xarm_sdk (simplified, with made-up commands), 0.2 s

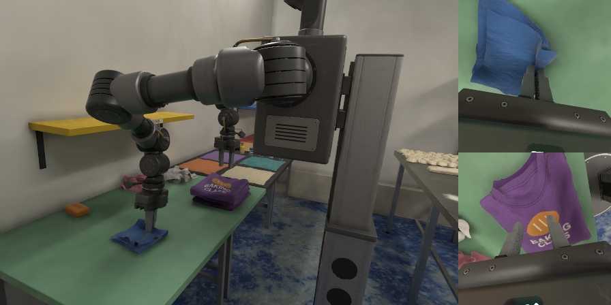R 383 -275 142, 0 0 -100, -97 25 0, 42. L 463 144 18, 0 13 -99, 0 -99 -13, 4. Base. Camera -48 778 467, 36 -90 -23, -92 -38 6
right.set_servo_cartesian([382.6, -274.6, 141.8, -180.0, 0.2, -104.6])
right.set_gripper_position(321)
left.set_servo_cartesian([463.4, 144.0, 18.2, -172.3, 0.1, 0.2])
left.set_gripper_position(30)
base.move(0.0, 0.0, 0.0)

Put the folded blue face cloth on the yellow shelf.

right.set_servo_cartesian([382.9, -274.1, 141.9, -180.0, 0.2, -104.6])
left.set_servo_cartesian([463.8, 150.5, 40.1, -175.7, 0.0, 0.2])
left.set_gripper_position(0)
